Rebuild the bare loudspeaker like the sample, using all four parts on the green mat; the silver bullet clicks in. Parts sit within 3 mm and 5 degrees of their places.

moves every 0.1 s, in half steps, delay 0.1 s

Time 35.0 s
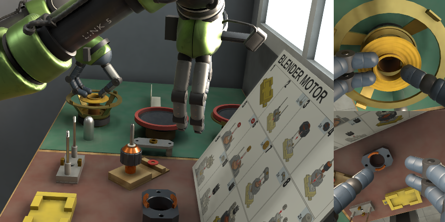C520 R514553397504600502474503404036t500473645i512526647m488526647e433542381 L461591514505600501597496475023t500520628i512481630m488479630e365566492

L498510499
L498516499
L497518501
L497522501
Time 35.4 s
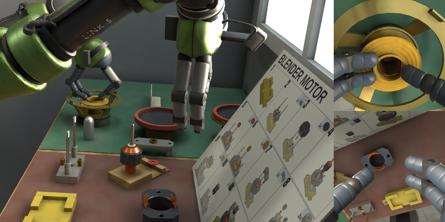C520 R514553397504600502474503404036t500473645i512526647m488526647e433542381 L462593514505600501597496475023t500520628i512481630m488479630e364566492

L497522501
L498516499
hold
hold
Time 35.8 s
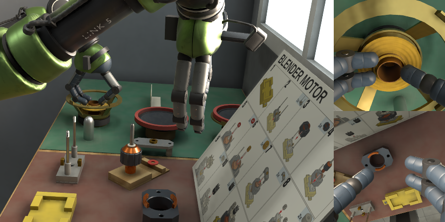C520 R514553397504600502474503404036t500473645i512526647m488526647e433542381 L462596514505600501597495475023t500520628i512481630m488479630e363566492

L497502501
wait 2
Lt500498499i500502499m500501500
Lt500499500i500500501m500499500
Lt500502500i500498500m500498500
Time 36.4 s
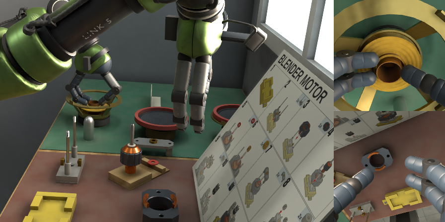C520 R514553397504600502474503404036t500473645i512526647m488526647e433542381 L462596514505600501597496475023t500520628i512481630m488479630e363566492

hold
Lm500498500
hold
L497492501i500498500
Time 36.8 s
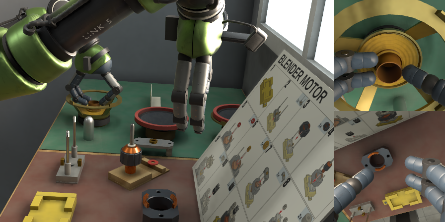C520 R514553397504600502474503404036t500473645i512526647m488526647e433542381 L462596514504600501597496475026t500522628i512480630m488479630e363566492

L497478501m500497500
L497454501m500497501
L497430501i500498500m500499500
L498412499t500501501m500501501
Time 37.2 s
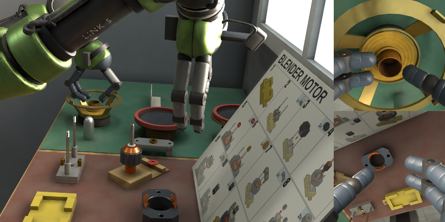C520 R514553397504600502474503404036t500473645i512526647m488526647e433542381 L461592514505600501597496475028t500522628i512478630m488476630e364566492

L498400499
L498402499t500501501i500500501
L498416499
L497440501t500501500
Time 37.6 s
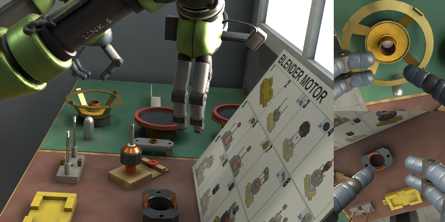C520 R514553397504600502474503404036t500473645i512526647m488526647e433542381 L461577514505600501597495475029t500523629i512477630m488477631e370566494

L497464501
L497484501
hold
hold
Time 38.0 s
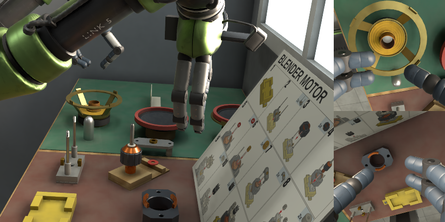C520 R514553397504600502474503404036t500473645i512526647m488526647e433542381 L461572514505600501597496475029t500524629i512477631m488477631e374566495

hold
Lt500501501i500499500m500499500
Lt500511507i500490506m500490506
Lt500536513i500464513m500464513
Lt500561505i500437505m500437505
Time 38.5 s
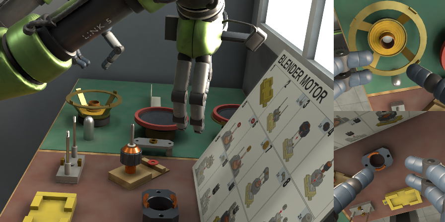C520 R514553397504600502474503404036t500473645i512526647m488526647e433542381 L461572514505600501597496475055t500537638i512465639m488465639e374566496

Lt500565490i500435491m500435491
Li500458486m500458486
Lt500521488i500479488m500479488
hold
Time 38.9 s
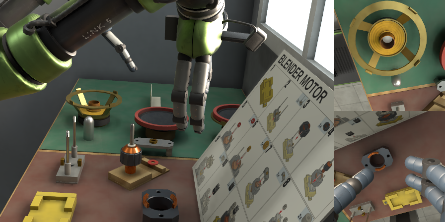C520 R514553397504600502474503404036t500473645i512526647m488526647e433542381 L461572514505600501597496475126t500601629i512402631m488402631e374566496

hold
L519498493500506500500t500495503i500506503m500506503
L540498486500512500500t500487509i500513509m500513509
L570498477501522503500t500488508i500513509m500513509
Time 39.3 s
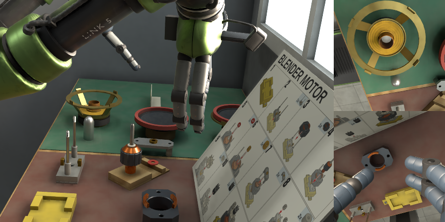C520 R514553397504600502474503404036t500473645i512526647m488526647e433542381 L464571513505600501596496473126t500598631i512405633m488406634e377566496

L590500473501532503500t500490507i500512508m500511508
L604502470501538503500t500491505i500509505m500508505
L606506469501542503500t500493505i500508505m500508505
L605516468499544504500t500494503
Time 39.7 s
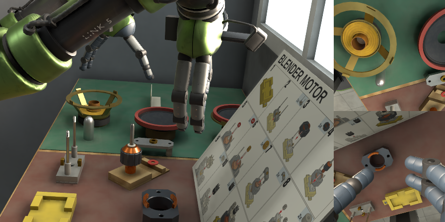C520 R514553397504600502474503404036t500473645i512526647m488526647e433542381 L479572509503600500589498455126t500585639i512417641m488417642e391563499

L601526466499544504500t500496503i500504503
L598534464501542503500i500502501m500504501
L594538463499538502500t500489505i500509504m500510504
L579536468500528500500t500498501i500503501m500502501
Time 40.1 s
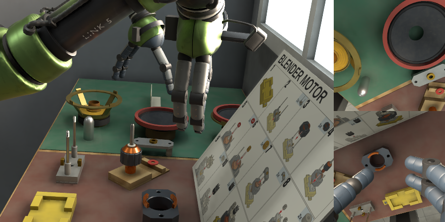C520 R514553397504600502474503404036t500473645i512526647m488526647e433542381 L495577504500600500577501436126t500580643i512422644m488424645e405559500

L561530473500518500500i500499499m500497499
L537518484
L518508490i500497499
hold
